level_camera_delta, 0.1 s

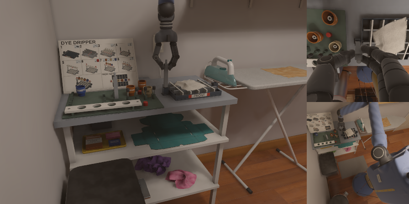R 63 243 1041, 2 100 0, 97 -2 23, 10, tips 0 -17 176, 15 16 178, -15 16 178. Base. Camera 402, 0 39 92, 100 0 0

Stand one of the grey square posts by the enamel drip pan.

R500506500500500500490t500508497i500493498m500495498 B500500500
